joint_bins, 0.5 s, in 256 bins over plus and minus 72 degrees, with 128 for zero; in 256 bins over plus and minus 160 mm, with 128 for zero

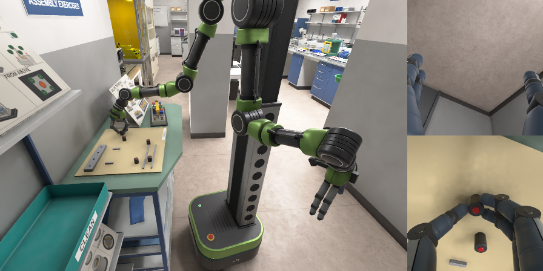R joints 13 16 68 21 -48 146, 615 -312 39, 1 0 -100, -98 -21 -1, 15, tips 0 -17 145, 12 15 147, -12 15 147. L joints 100 0 110 -44 -108 -94, -59 576 169, -4 6 -100, -95 -33 2, 126, tips 0 75 145, 12 -74 147, -12 -74 147. Torso joints 793. Base. Camera 447 871 649, -26 -82 -51, -96 29 2

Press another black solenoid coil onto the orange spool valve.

128 127 136 126 122 131 0 128 135 126 128 123 126 128 125 126 128 128 128 128 128 128 255 128 128 128 128 128 128 128 128 128 128 128 128 128
